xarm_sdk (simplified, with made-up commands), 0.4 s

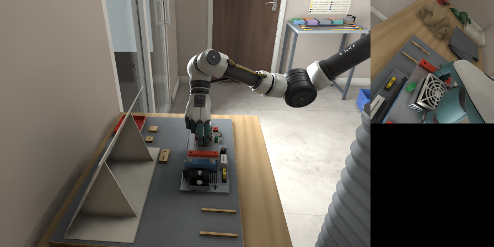R 523 -290 984, 0 0 -100, 29 96 0, 50, tips 15 13 125, 24 78 125, 7 78 125, -10 43 56, -22 42 51. Base. Camera 703 396 1466, -15 -84 -52, -98 19 -2
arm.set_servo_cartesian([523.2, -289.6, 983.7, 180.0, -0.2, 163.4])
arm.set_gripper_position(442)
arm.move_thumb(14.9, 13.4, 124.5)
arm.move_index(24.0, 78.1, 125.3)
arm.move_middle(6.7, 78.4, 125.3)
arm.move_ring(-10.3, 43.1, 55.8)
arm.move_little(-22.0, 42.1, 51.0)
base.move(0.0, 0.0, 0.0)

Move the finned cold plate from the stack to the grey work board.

arm.set_servo_cartesian([531.5, -193.4, 984.7, 180.0, -0.3, 163.4])
arm.set_gripper_position(310)
arm.move_thumb(17.9, 47.4, 115.6)
arm.move_index(22.4, 60.9, 122.0)
arm.move_middle(6.0, 62.1, 120.4)
arm.move_ring(-10.6, 42.5, 56.0)
arm.move_little(-21.4, 41.3, 50.7)
base.move(0.1, 0.0, 0.0)
